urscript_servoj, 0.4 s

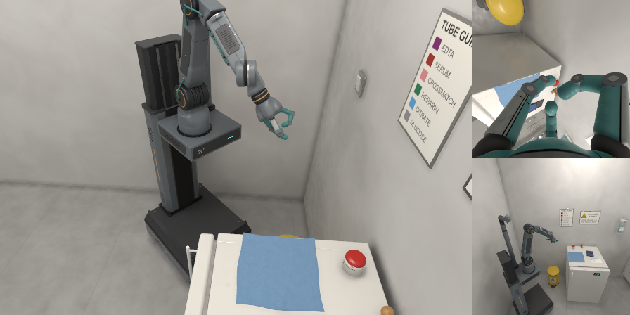R joints 3 8 120 36 31 -63, 551 52 1120, 52 28 -81, 79 21 58, 9, tips 0 0 147, 16 9 108, -16 9 108. Torso joints 541. Camera 1100 -665 1713, -59 53 -62, 66 75 2
servoj([0.0521, 0.1425, 2.0961, 0.6262, 0.5356, -1.1081])
rq_move(238)
set_thumb([0.000, 0.000, 0.147])
set_index([0.016, 0.009, 0.108])
set_middle([-0.016, 0.009, 0.108])
set_torso([0.541])

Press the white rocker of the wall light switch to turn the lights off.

servoj([-0.2096, 0.0976, 2.0324, 0.5121, 0.5153, -0.9293])
set_thumb([0.000, 0.000, 0.146])
set_index([0.017, 0.010, 0.108])
set_middle([-0.017, 0.010, 0.108])
